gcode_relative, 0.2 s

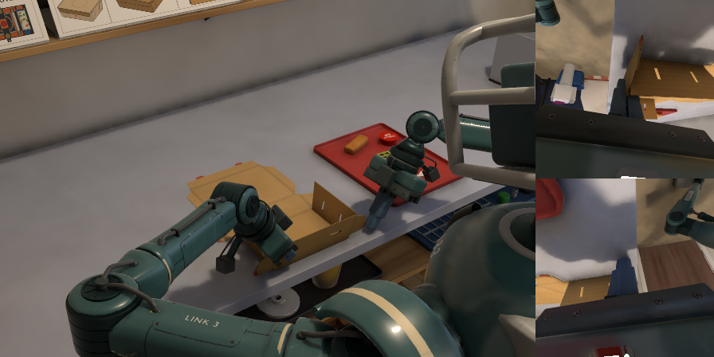R 464 -180 19, -3 54 -84, -100 -6 0, 0. L 466 25 39, 11 -58 -81, 99 -2 15, 1. Base. Camera -258 570 789, 69 -48 -55, -57 -82 0

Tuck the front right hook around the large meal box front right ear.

T1 G91 G1 X3.6 Y3.3 Z1.5 A0.2 B0.1 C1.4 S0.0
T2 G91 G1 X0.0 Y0.0 Z0.0 A0.0 B0.0 C0.0 S0.3
